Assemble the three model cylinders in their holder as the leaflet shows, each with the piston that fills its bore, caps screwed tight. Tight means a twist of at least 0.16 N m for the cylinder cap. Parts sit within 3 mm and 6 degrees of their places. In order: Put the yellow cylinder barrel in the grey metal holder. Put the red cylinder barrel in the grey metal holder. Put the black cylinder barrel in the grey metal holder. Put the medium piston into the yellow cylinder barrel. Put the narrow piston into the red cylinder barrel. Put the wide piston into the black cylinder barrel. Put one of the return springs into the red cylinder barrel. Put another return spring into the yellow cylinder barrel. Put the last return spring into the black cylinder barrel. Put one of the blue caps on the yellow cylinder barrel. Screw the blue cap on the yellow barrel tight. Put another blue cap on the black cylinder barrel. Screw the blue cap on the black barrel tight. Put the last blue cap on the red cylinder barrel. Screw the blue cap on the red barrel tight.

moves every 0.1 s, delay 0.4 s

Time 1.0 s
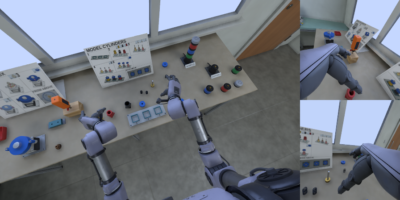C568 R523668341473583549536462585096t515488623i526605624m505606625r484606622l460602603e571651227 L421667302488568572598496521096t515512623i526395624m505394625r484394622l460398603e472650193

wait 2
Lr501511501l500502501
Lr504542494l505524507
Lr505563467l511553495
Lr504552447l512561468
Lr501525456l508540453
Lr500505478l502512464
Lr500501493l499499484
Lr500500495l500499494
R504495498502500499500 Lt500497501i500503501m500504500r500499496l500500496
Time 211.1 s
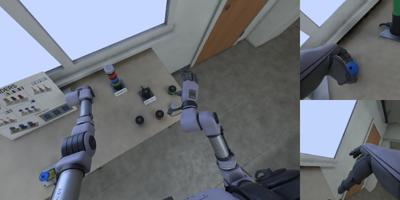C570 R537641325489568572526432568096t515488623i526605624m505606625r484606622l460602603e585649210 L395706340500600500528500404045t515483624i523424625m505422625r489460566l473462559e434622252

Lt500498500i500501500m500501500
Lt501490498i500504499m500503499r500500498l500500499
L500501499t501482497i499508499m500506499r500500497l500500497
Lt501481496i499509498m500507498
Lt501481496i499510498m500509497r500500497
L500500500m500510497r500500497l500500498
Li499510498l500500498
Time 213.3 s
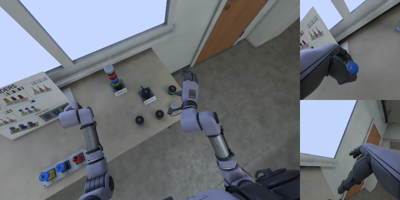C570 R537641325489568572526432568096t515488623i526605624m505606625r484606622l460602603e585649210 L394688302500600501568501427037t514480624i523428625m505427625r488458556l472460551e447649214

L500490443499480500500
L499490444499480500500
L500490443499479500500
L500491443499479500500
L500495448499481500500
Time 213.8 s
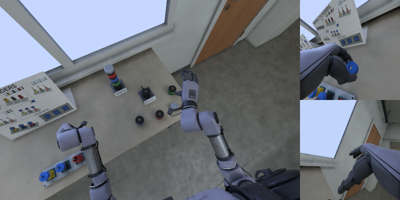C570 R537641325489568572526432568096t515488623i526605624m505606625r484606622l460602603e585649210 L394683272500600501590500456037t514480624i523428625m505427625r488457556l472460551e452654192

L499501457499484500500
L499508470499489500500
L500513486
L500511497
L500506501
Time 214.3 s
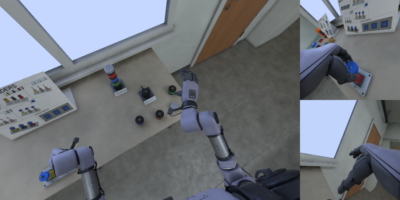C570 R537641325489568572526432568096t515488623i526605624m505606625r484606622l460602603e585649210 L393678244500600501599500490037t514480624i523428625m505427625r488457556l472460551e452652172

L500502500500499500500
L500500500
hold
Lt503481496
hold
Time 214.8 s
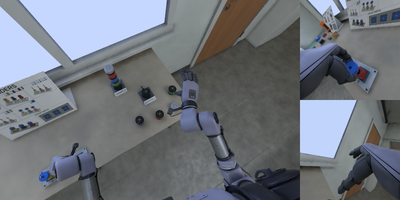C570 R537641325489568572526432568096t515488623i526605624m505606625r484606622l460602603e585649210 L393683239500600500600500496037t514480624i523428625m505427625r488457556l472460551e452650165

hold
L499501500
L499502501
L499506500
L500509500
L500509500
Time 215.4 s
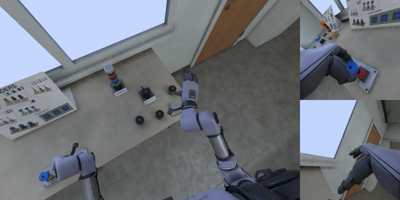C570 R537641325489568572526432568096t515488623i526605624m505606625r484606622l460602603e585649210 L393683239500600500600500497037t515480624i523428625m505428625r488457556l472460551e452650165

L500508500
L500508500
L500509500
L500510500
L500511500
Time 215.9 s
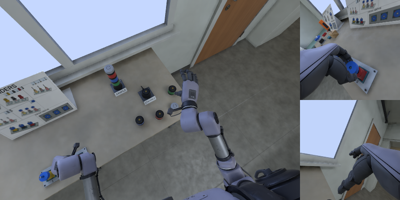C570 R537641325489568572526432568096t515488623i526605624m505606625r484606622l460602603e585649210 L393686239500600500600500497037t516480624i523428625m505428625r488457556l472460551e452650165

L500510500
L500507500
L500504500
hold
hold
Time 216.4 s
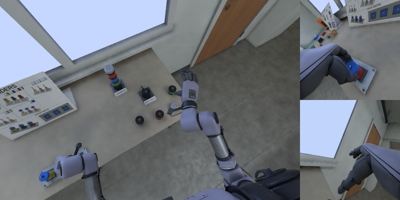C570 R537641325489568572526432568096t515488623i526605624m505606625r484606622l460602603e585649210 L393691239500600500600500497037t516480624i523428625m505428625r488457556l472460551e453650164

L501501500500508499500t501479495i499510498m500510497
L502501501500518499500
L501502500500534500500
L501502500500548500500t501479495
L501502499500555500500
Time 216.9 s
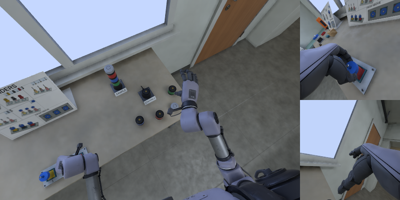C570 R537641325489568572526432568096t515488623i526605624m505606625r484606622l460602603e585649210 L393692239500600500600500496037t516480624i523428625m505428625r488457556l472460551e453650164

L500502499501556500500
L500502499501557499500
L500502499500556499500
L500502499500555499500
L500502499500553499500
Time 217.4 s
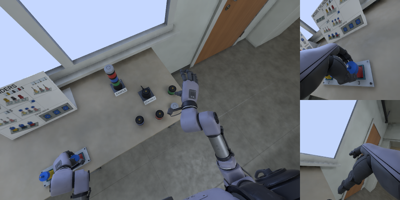C570 R537641325489568572526432568096t515488623i526605624m505606625r484606622l460602603e585649210 L393692239499600499572500430037t515480624i523429625m505428625r488457556l472460551e440642147

L500502499500550499500
L499502499500548499500
L499502499500549499500
L499502499500553499500
L500502500500556499500
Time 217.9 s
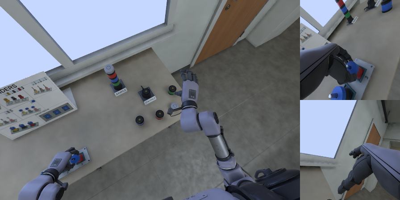C570 R537641325489568572526432568096t515488623i526605624m505606625r484606622l460602603e585649210 L393692239499600499484499401037t515480624i523429625m505428625r488457556l472460551e402617139

L500502500500557499500
L500501501500547499500
L500501501499527499500
hold
hold
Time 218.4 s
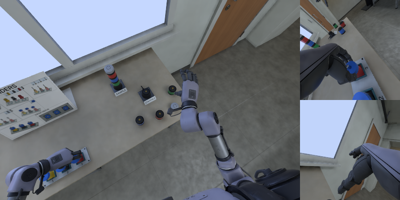C570 R537641325490568572526432568096t515488623i526605624m505606625r484606622l460602603e585649210 L393693238499600500412499453037t516480624i523428625m505428625r488457556l472460551e390616154

hold
L500500500
hold
hold
hold
L500500500
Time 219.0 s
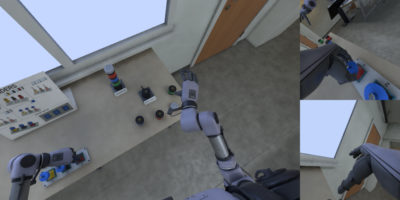C570 R537641325489568572526432568096t515488623i526605624m505606625r484606622l460602603e585649210 L393692238500600500401500484037t516480624i523428625m505428625r488457556l472460551e395627165

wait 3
L500501500500499500500t500484497i500508499m500508498
L500502501500498500500t500495499i500503499m500503499
L500501501500495500500t500501500i500499500m500499500
L500501501500489500500
L500501500500474500500i500499500m500499500
L500500500500457501500t501500500i500499500m500499500
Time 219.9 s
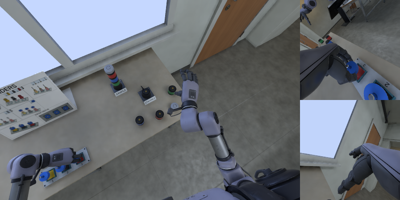C570 R537641325489568572526432568096t515488623i526605624m505606625r484606622l460602603e585649210 L393692238500600500401500483037t515480624i523428625m505427625r488457556l472460551e395626164

L500500499500449501500t501502500i500497500m500497500
L500500499501447500500t500506500i501493500m500494500r500501503l500501502
L501500501502449500500t500505500r500502506l501502505
L502499501502451500500i500496500r500503507l501503506
L503499501502451500500r500501506l500502506
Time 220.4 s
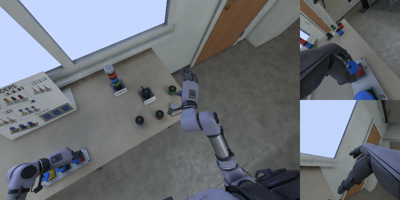C570 R537641325489568572526432568096t515488623i526605624m505606625r484606622l460602603e585649210 L393693238499600499419498441042t515482624i523426625m505425625r488457556l472460551e391618156

L502500501501450500500r500501504
L501500501501449501500r500500503
L500500501500446501500l500500501
L500500501500447502500l500500501
L499500501500446502500
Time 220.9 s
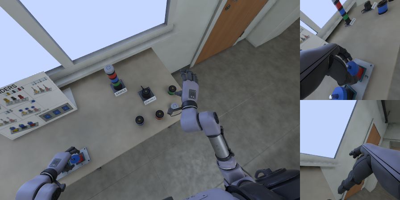C570 R537641325489568572526432568096t515488623i526605624m505606625r484606622l460602603e585649210 L393693239501600499495499400053t515487624i524419625m505420625r489460564l473463557e399614140

L500500501500447501500
L500500500499446501500
L500500500499446501500
L500500501499446500500
L500500501499445500500
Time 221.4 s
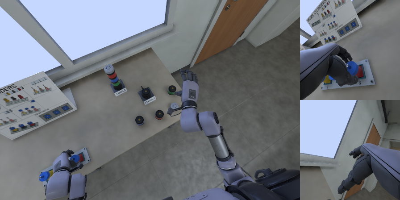C570 R537641325490568572526432568096t515488623i526605624m505606625r484606622l460602603e585649210 L393693239501600501578500437053t515487624i524419625m505420625r489460566l473463559e434639143

L500499501499447500500
L500499500498462501500
L499499500498482501500
L500500499
hold
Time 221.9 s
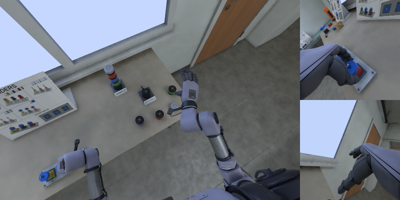C570 R537641325490568572526432568096t515488623i526605624m505606625r484606622l460602603e585649210 L393693239501600501596499527053t515487624i524419625m505420625r489460566l473463559e453652169

hold
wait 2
Lt500497500i500502500m500502500
L500501500500501499500t500495500i500505500m500505500
hold
L500500500500502500500t500496500i500505500m500504500
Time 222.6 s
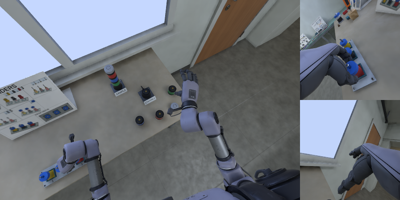C570 R537641325489568572526432568096t515488623i526605624m505606625r484606622l460602603e585649210 L393692239500600500587500550053t515487624i524419625m505420625r489460566l473463559e453653179

L500500500500506500500t500496500i500505500m500504500
L500500500500512500500i500505500m500504500
L500500500500527500500t499496500i500501500m500501500
L500501500500543500500t500494499i500503499m500502499
L501501499501551500500t501485497i500507498m500505498r500500497l500500498
L500501500501553500500t502479495i499511498m500509497
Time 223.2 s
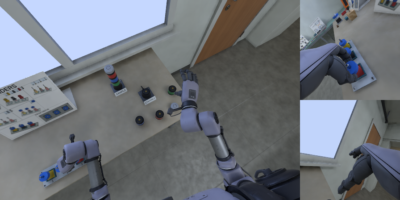C570 R537641325489568572526432568096t515488623i526605624m505606625r484606622l460602603e585649210 L393693239500600500589500546042t516482624i523425625m505425625r489460566l473463559e453653178

L500501500501553500500r500500497l500500497
L500501500501552500500t501479495i499511498m500510498r500500497
L500501500501554500500l500500498
L500501500501554499500r500500497l500500498
L500501500501554499500t502479495r500499497l500500498
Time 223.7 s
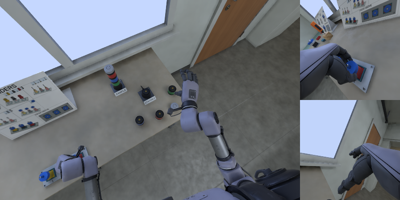C570 R537641325489568572526432568096t515488623i526605624m505606625r484606622l460602603e585649210 L393693239500600499597499476038t515480624i523427625m505427624r489460564l473463558e450648158

L500501500501552499500
L500501500500550499500r500499497l500499498
L500501500500549499500
L500501500500548499500
L499501500500548499500r500499499l500499498
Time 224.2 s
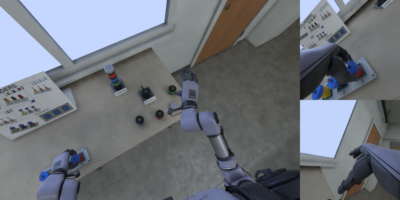C570 R537641325489568572526432568096t515488623i526605624m505606625r484606622l460602603e585649210 L393693239499600499537500407037t515480624i523427625m505428625r489460559l473463555e420629138

L499501500499549499500
L500501500499552499500
L500501500500554498500
L500501500500553498500r500499500l500499499
L500501501499541499500
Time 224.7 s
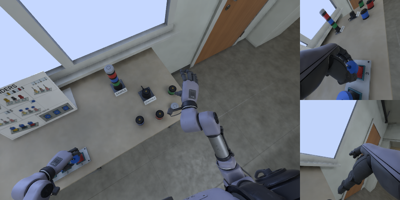C570 R537641325489568572526432568096t515488623i526605624m505606625r484606622l460602603e585649210 L393693239498600500453499412037t516480624i523427625m505428625r488459556l473462553e392610146

L501500501499519500500
L500501500499506500500
L500501500
hold
Lt500480495m500508497
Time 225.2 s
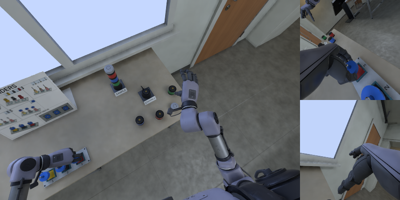C570 R537641325490568572526432568096t515488623i526605624m505606625r484606622l460602603e585649210 L393693238500600501402500479037t516480624i523427625m505428625r488457556l472460551e395626163

L500500500500499500500t500490498i500505499m500504499
L500500500500498500500t501500500i500499500m500500501
L500499500500496500500t500501500m500499500
L500499500500493500500i500499500
L500499500500480500500t500501500i500499500m500499499
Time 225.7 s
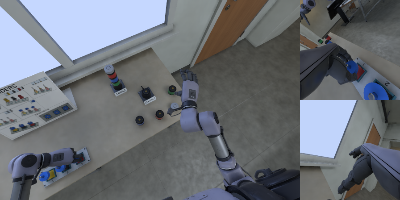C570 R537641325489568572526432568096t515488623i526605624m505606625r484606622l460602603e585649210 L393693238500600500401500484037t516480624i523427625m505428625r488457556l472460550e396627165

L500499500500463500500i500498500m500499500
L500500499500452500500t500504500i500495500m500494500r500501501l500500501
L500501499500446500500t500505500r500502505l500501504
L501500500501447500500t499504500m500495500r500501505l500501505
L502499502502450500500i500498500r500501505l500501505
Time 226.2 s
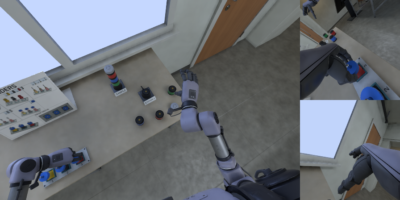C570 R537641325489568572526432568096t515488623i526605624m505606625r484606622l460602603e585649210 L393693239499600500407499464042t516483624i523425625m505426625r488457556l472460550e393623161

L503499502502451500500t499500500r500501505l500501505
L502500501501450500500r500501504
L501500501501450501500r500501503l500501503
L500500501501448501500
L500500501501447501500r500500501
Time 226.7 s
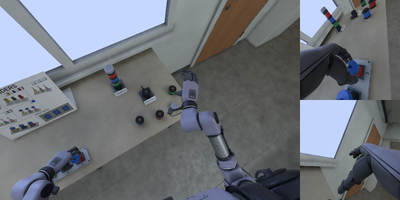C570 R537641325489568572526432568096t515488623i526605624m505606625r484606622l460602603e585649210 L393693239500600499471499404052t515487624i523420625m505420625r488459562l473461556e393611144

L500500501500446501500
L500500501499447501500
L500500501499446501500
L499500500499447501500
L499500500499447501500
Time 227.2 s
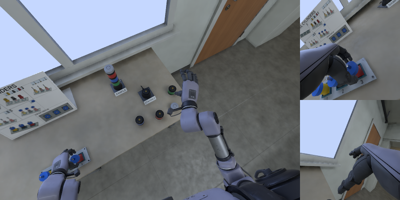C570 R537641325490568572526432568096t515488623i526605624m505606625r484606622l460602603e585649210 L393693239501600500559499419052t515487624i524420625m505420625r489460566l473462559e424632139

L500500501499446501500
L500499501499447501500
L500499500499455500500
L500499500499473500500
L500500500498490500500
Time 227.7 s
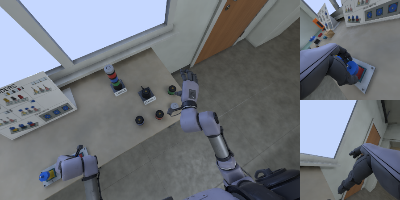C570 R537641325490568572526432568096t515488623i526605624m505606625r484606622l460602603e585649210 L393693239501600501600499501052t515487624i524420625m505420625r489460566l473462559e451649162

hold
hold
L500500500500501500500t500497500i500503500m500502500
Lt500495500i500505500m500505500
L500500500500502500500t500495500
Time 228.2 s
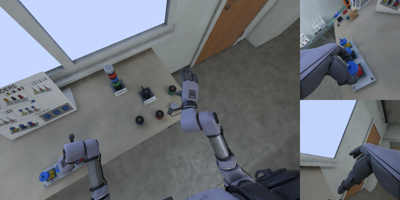C570 R537641325490568572526432568096t515488623i526605624m505606625r484606622l460602603e585649210 L393693239500600500586500550052t515487624i524420625m505420625r489460566l473462559e452653179

L500500500500503500500t500496500i500505500m500504500
L500500500500505500500t500496500i500504500m500504500
L500500500500511500500t500496500i500504500m500504500
L500501500500527500500t500501500i500501500m500499500
L500501500500543500500t500493499i500503500m500502500r500500499l500500499
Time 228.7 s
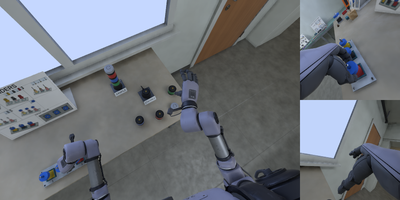C570 R537641325489568572526432568096t515488623i526605624m505606625r484606622l460602603e585649210 L393693239500600500588500548043t515482624i523424625m505424625r489460566l473462559e453653179

L501501499500551500500t501485497i500506499m500506498r500500497l500500497
L501501499501553500500t501478495i499510498m500510497
L500501499501554500500r500500497
L500501499501553500500t501479495i499511498m500510497r500500497l500500498
L500500499501553500500l500500498
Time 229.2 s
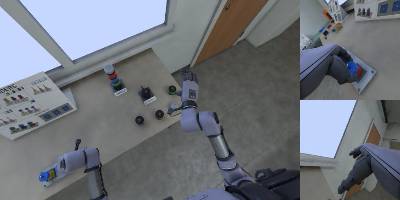C570 R537641325489568572526432568096t515488623i526605624m505606625r484606622l460602603e585649210 L393693239500600499600500505040t516481624i523427625m505426625r489460565l473462559e454652170

L499500499501553499500r500500497l500500498
L499501499500554499500t500478495i499510498r500499497l500500498
L499500500500553499500
L499501500501552499500m500509498r500499497l500499498
L498501500501550499500
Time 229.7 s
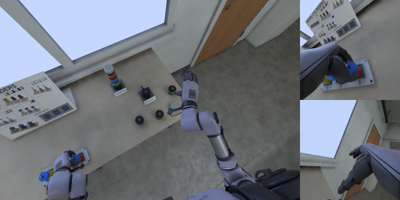C570 R537641325489568572526432568096t515488623i526605624m505606625r484606622l460602603e585649210 L393693239499600499562500422037t516480624i523428625m505427625r489460561l473462555e436639144

L498501500500548499500
L498501500499547500500r500499499l500499499
L498501500500548499500
L499501500500551499500
L498500501500553499500r500499500l500499499
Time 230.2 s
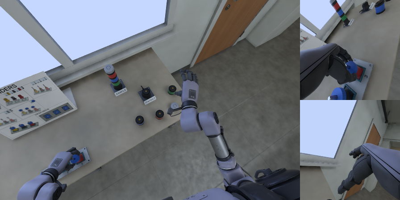C570 R537641325489568572526432568096t515488623i526605624m505606625r484606622l460602603e585649210 L394694239499600500475500403037t515480624i523428625m505427625r488458557l473461552e400616140

L499501502500554499500
L499501502499540499500
L500501502499520499500
hold
hold
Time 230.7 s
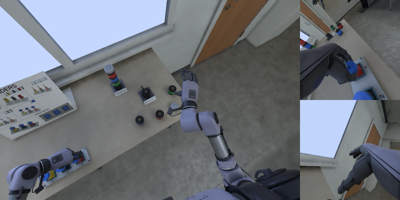C569 R536640327488568572524432569096t515488623i526605624m505606625r484606622l460602603e586647213 L393692238499600501410499457037t515479624i523428625m505427625r488457556l472460551e394616155

hold
L500500501500499500500t501482496i499508498m500508498
L500500501500497500500t500492499i500504499m500504499
L500499501500494500500t500501500i500499500m500499500
L501499501500489500500
